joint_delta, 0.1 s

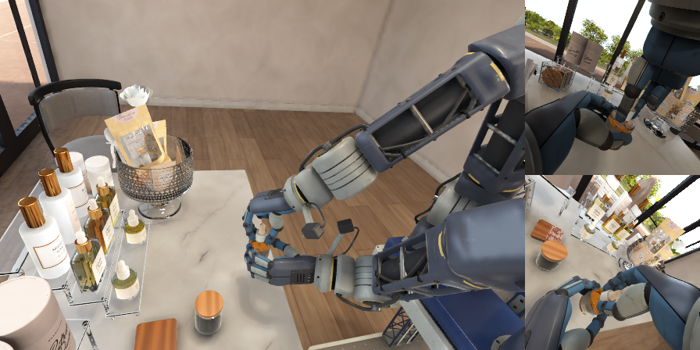R joints -32 13 -31 124 -48 22 82, 652 -160 137, 0 0 -100, 80 -60 0, 15, tips 13 25 104, 20 52 105, 5 53 105, -8 36 47. L joints 4 44 40 136 4 -72 54, 652 -155 112, 40 -89 -23, -91 -41 0, 34, tips 12 -14 105, 17 -59 105, 3 -61 106, -11 -59 101. Torso joints 542. Camera 790 211 539, -26 -79 -55, -96 23 13

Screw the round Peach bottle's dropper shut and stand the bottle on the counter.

R501500500500500499499485t500508498i499497500m500496499r500499501 L501500500501500500501485t503471492i500515496m500510497r500502500
